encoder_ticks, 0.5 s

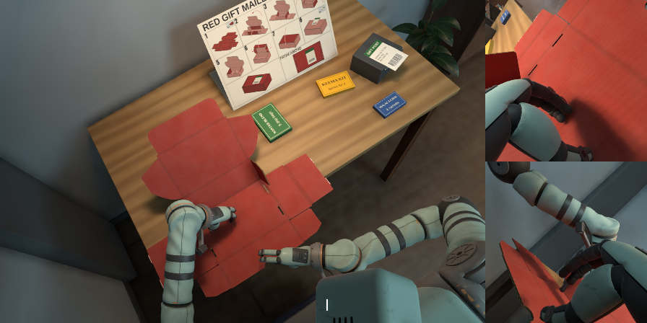R joints 27 41 -68 129 -24 -38 75, 333 30 827, 42 53 -74, 46 58 67, 39, tips 13 14 104, 18 65 106, 3 66 105. L joints 44 23 -25 89 91 -107 -14, 498 92 799, 4 15 -99, -5 99 15, 44, tips 12 -11 104, 18 -68 105, 3 -67 105. Torso joints 216. Base. Camera 167 80 1811, 42 -13 -90, -52 -85 -12
2352,2519,1271,3512,1780,1613,2904,39,13,14,104,18,65,106,3,66,105,2551,2313,1764,3065,3082,832,1893,44,12,-11,104,18,-68,105,3,-67,105,216,0,0,2048

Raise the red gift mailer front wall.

2355,2520,1272,3510,1784,1614,2905,40,13,13,104,18,65,106,3,66,105,2562,2313,1766,3017,3069,841,1859,55,13,-11,104,18,-88,104,3,-67,106,215,-13,-10,2046
